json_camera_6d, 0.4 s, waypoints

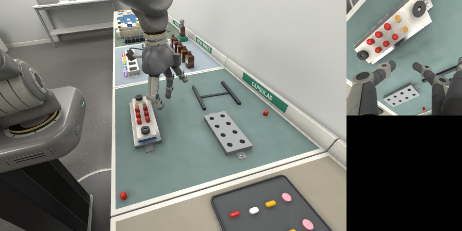R -31 -59 561, 7 76 65, 39 -62 68, 40, tips 0 -33 176, 30 124 158, 0 31 178, -30 122 160. Base. Camera 407, -6 -76 -65
{"arm": {"position": [-0.031, -0.059, 0.561], "rotation": [-0.916, -0.205, 0.345, 0.395, -0.616, 0.681], "gripper": 0.040, "thumb": [0.000, -0.033, 0.176], "index": [0.030, 0.124, 0.158], "middle": [0.000, 0.031, 0.178], "ring": [-0.030, 0.122, 0.160]}, "base": [0.000, 0.000, 0.000]}

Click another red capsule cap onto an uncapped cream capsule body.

{"arm": {"position": [0.130, -0.064, 0.552], "rotation": [-0.987, 0.022, 0.162, 0.108, -0.654, 0.749], "gripper": 0.045, "thumb": [0.000, -0.035, 0.176], "index": [0.030, 0.125, 0.157], "middle": [0.000, 0.033, 0.178], "ring": [-0.030, 0.125, 0.157]}, "base": [0.000, 0.000, 0.000]}
